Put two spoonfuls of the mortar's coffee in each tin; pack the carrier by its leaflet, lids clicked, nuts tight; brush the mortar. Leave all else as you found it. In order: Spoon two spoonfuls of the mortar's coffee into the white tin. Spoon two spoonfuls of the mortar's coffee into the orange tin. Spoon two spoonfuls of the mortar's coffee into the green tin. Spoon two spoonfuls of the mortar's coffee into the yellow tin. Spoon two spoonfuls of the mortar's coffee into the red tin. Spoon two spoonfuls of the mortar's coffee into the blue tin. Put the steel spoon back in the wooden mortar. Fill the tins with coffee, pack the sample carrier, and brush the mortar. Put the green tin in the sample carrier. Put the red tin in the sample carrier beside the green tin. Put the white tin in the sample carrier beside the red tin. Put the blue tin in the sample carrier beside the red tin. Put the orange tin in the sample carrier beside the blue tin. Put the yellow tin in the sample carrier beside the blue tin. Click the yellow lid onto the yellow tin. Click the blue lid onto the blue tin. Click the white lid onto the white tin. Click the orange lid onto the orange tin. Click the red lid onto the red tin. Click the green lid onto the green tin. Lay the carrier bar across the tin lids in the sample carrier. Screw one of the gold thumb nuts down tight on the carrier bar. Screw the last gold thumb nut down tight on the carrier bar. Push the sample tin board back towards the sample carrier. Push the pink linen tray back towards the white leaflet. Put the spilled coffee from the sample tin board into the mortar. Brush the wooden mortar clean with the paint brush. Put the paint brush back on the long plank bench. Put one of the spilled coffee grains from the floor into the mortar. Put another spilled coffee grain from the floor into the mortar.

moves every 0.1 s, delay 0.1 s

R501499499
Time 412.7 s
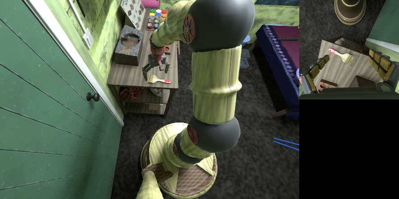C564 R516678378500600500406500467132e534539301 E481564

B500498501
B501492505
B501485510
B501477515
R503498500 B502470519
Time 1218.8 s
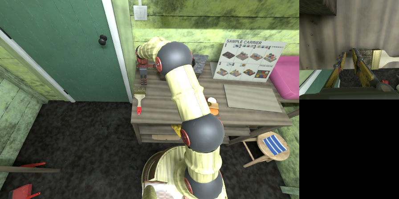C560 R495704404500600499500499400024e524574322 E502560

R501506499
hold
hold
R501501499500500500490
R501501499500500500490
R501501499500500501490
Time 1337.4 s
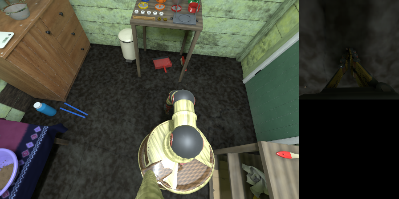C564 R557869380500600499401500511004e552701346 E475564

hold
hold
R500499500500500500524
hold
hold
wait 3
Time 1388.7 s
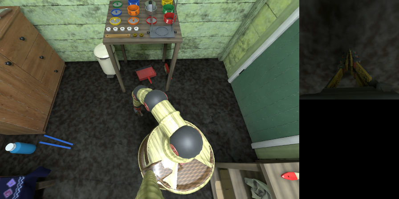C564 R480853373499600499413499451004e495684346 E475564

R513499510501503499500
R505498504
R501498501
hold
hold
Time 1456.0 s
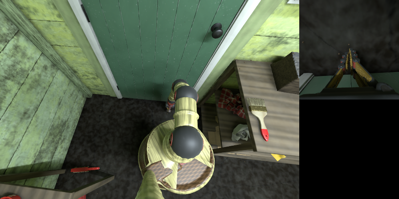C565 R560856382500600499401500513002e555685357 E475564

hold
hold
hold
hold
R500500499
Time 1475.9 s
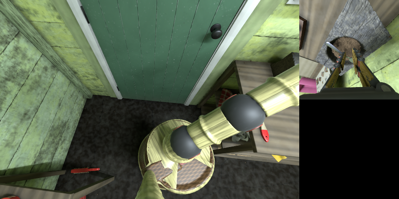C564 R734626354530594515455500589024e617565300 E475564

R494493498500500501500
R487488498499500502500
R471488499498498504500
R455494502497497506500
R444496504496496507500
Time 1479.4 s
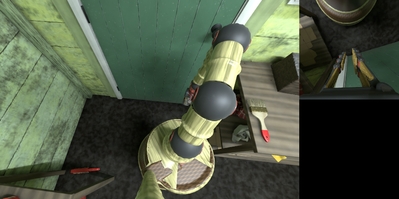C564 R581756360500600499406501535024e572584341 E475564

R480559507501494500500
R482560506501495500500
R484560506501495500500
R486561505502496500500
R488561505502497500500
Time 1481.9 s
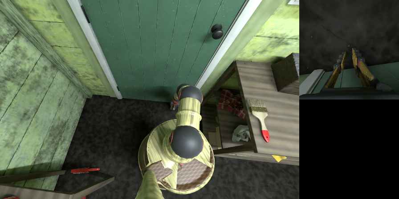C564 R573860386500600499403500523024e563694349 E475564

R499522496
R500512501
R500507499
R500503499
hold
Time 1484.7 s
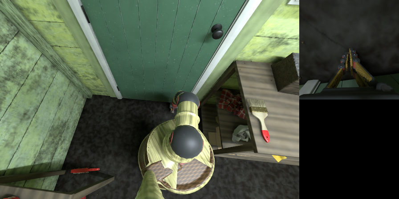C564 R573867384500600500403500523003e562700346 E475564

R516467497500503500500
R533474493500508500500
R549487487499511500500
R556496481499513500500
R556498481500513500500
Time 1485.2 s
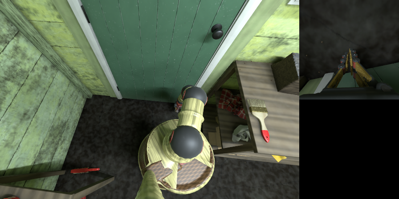C564 R589856380500600500406500535003e577689346 E475564

R549498479500511500500
R541498481500510499500
R529498486499507499500
R517499491499504499500
R508498496500502499500
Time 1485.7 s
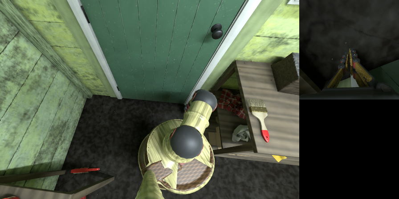C564 R609856371499600500414499550003e589689340 E475564

hold
hold
R500499500
hold
hold
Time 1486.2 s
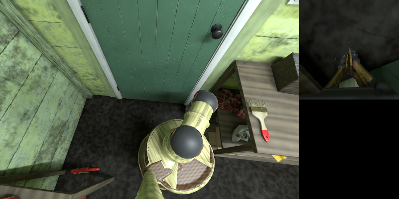C564 R612856370500600500414500552003e590689339 E475564

R498501499
R496506497
R493514495
R490520495
R492519496
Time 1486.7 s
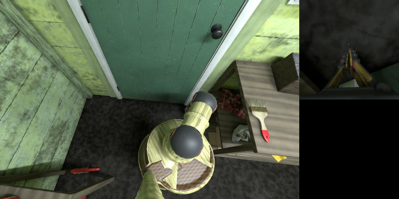C564 R609861369500600500414500552003e587696337 E475564

R496514498
R500509500
R500506500
R500502500
hold
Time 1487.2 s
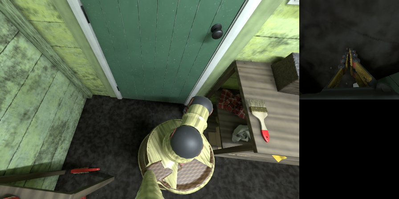C564 R608868368500600500414500552003e585702334 E475564

hold
hold
R500499500500500500525
R500498500
hold
hold
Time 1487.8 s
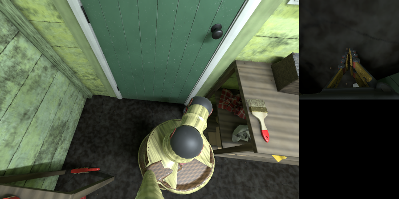C564 R608868368500600500414500552003e585703334 E475564

hold
hold
hold
hold
hold
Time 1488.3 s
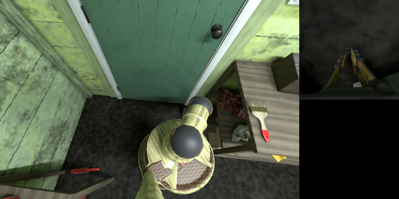C564 R608868368500600500414500552026e586702335 E475564

hold
hold
R499497500
R499495498
R498496493
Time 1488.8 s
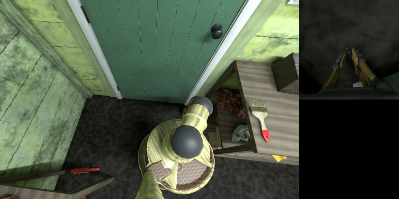C564 R608867368500600500414500552028e586701335 E475564

R497497488
R497501489
R500503498
R500503500
hold
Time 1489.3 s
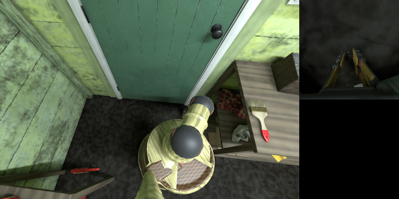C564 R607868365500600500414500552028e586701335 E475564

hold
R499502499500500500490
R499502499500500500490
R499502499500500500490
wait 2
R500502499500500500483
hold
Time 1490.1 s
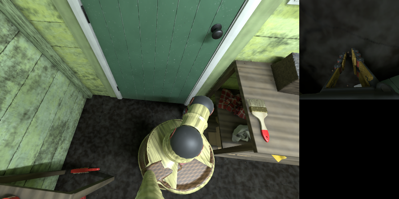C564 R607868365500600500414500552018e586701335 E475564

hold
hold
hold
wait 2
R500495500
R500488500
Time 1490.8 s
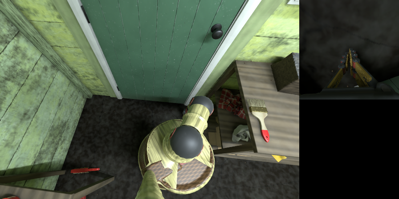C564 R607868365500600500414500552002e586701334 E475564

R500474501
R500459500
R500447501
R500442500
R500439500
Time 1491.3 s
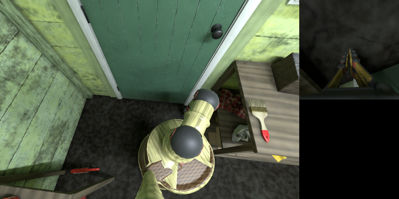C564 R607852365500600501414500552002e590682340 E475564

R500436499
R500434500
R500434499
R500434499
R500434500
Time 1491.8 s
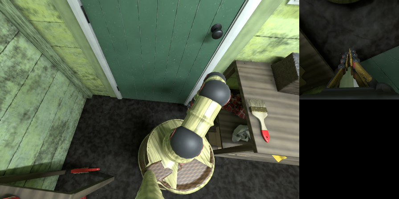C564 R607815364501600501414500552002e593640345 E475564

R499434500
R499434500
R500434499
R500434499
R500433499
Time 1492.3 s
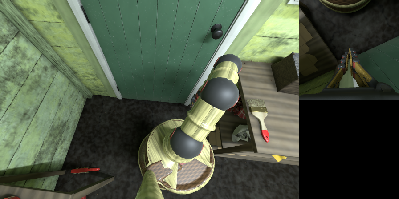C564 R607780365501600501414500552002e590606340 E475564

R500433500
R499434500
R499434499499499501500
R500433499
R500433499
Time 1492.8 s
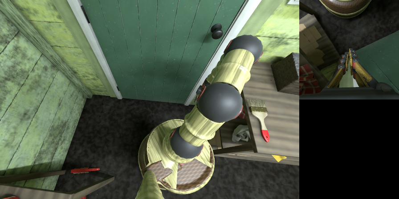C564 R607744365500600501414500551002e582576328 E475564

R500433500
R500434500
R502434499
R506434496499502500500
R512435494499503500500
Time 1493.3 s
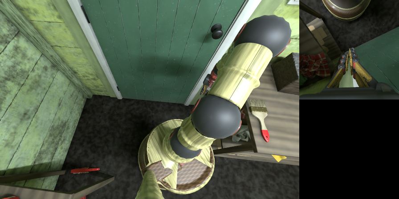C564 R607713365500600501414500551002e573557314 E475564

R520438494499504501500
R529441497499506501500
R537445501499507501500
R541448504500507500500
R544450504500507500500
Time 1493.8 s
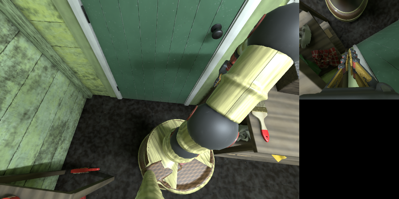C564 R622678364500600501420500560002e570544299 E475564

R545451504499507500500
R548453504499506500500
R550456503500506500500
R552459502500507499500
R553461500500507499500
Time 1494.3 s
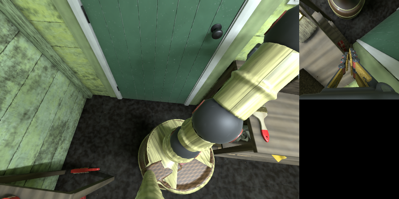C564 R645656366499600500427499568002e576543299 E475564

R554463499501507498500
R556465497503507496500
R557467495504507494500
R557469493505507493500
R558471492505507493500
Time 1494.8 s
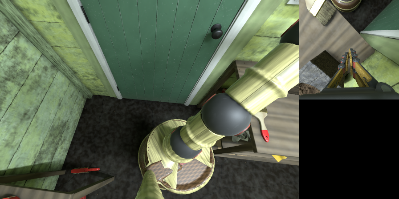C564 R677635365505600505438500578002e591548301 E475564

R559474490505507493500
R560478488504507492500
R560482486504507492500
R561486485505506492500
R560492485505506492500
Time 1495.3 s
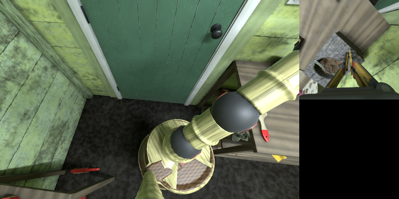C564 R706625360516598510447500585002e603555301 E475564

R555499486504506492500
R545504490503504492500
R529506496503502494500
R515506499502501496500
hold
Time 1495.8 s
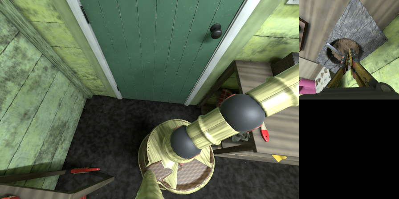C564 R733626354529595515454499589002e617567300 E475564

R500500500
hold
hold
R499499499500500500522
hold
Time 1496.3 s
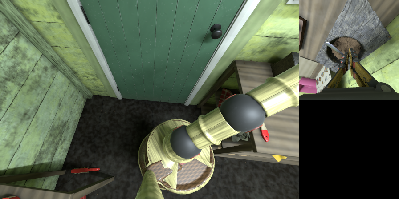C564 R734626354530594516454500589002e617567300 E475564

hold
hold
hold
R499499499
hold
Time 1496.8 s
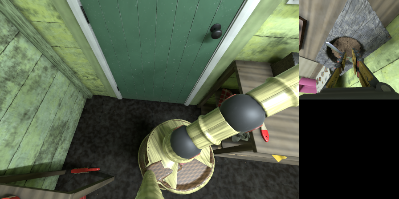C564 R734626354530594515454500589024e617567300 E475564

hold
hold
R494492498
R487488498499500501500
R471488502498498504500
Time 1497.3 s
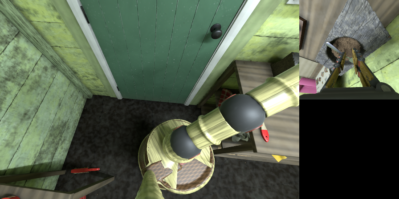C564 R732625354530594515454500589024e615564300 E475564

R456493506497496506500
R445496508496495507500
R438497509495494508500
R436499509495494508500
R436499508495494508500
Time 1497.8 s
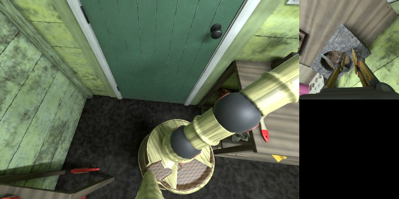C564 R709623358519597511448500585024e603554300 E475564

R436499506495494509500
R436499505494493509500
R436501503494493509500
R437505501495493508500
R439515498497493505500
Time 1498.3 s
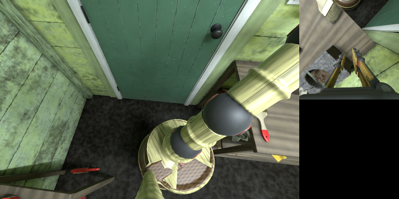C564 R671624362504600502437501578024e583543298 E475564

R442526497499493503500
R447536496499494502500
R454542496500494501500
R459547496500495501500
R463550496500495501500
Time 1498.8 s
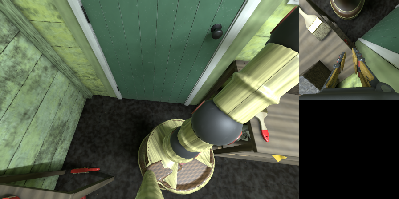C564 R643643361501600500428501569024e570538293 E475564

R467553496500495501500
R470555496501496501500
R473556497501496500500
R474557498500496500500
R476558500500496500500
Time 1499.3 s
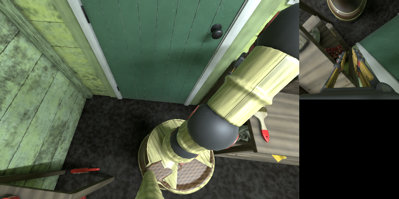C564 R627673360500600500422501563024e570543299 E475564

R480559502501496500500
R484559504501496500500
R487560505501497500500
R490561505501498500500
R492562505501498500500
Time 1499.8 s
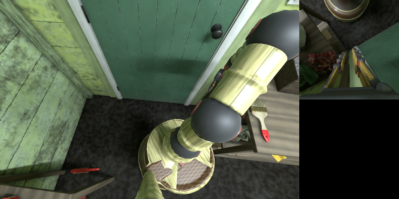C564 R617707362500600499418500558024e578558314 E475564

R495562503
R497562502501499499500
R498562501
R499562500
R501562500
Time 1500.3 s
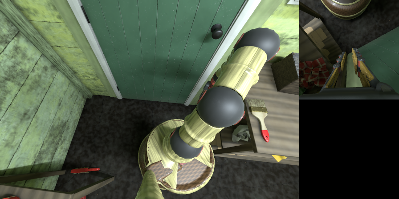C564 R615743364500600499417501556024e588581329 E475564

R501563500
R501563500
R501563500
R501562500
R501562500
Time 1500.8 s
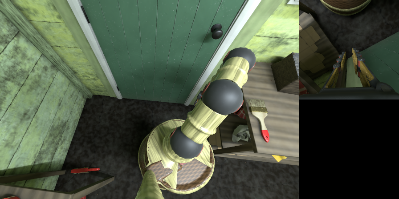C564 R614775364500600499417500556024e595606338 E475564

R501563501
R502563501
R501562500
R501562500
R501563501
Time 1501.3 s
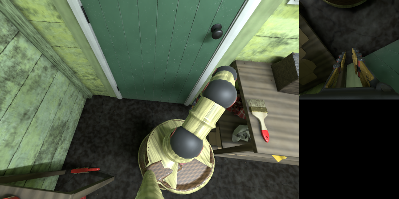C564 R614810363500600499417500556024e598639343 E475564

R501562501
R501557501
R502550501
R502535501
R501521501
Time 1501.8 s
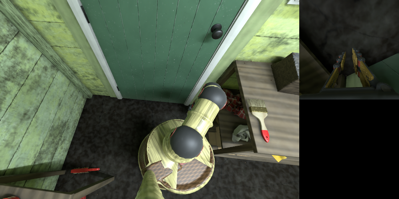C564 R614843363500600499417500556024e596673341 E475564

R502508502
hold
hold
hold
hold
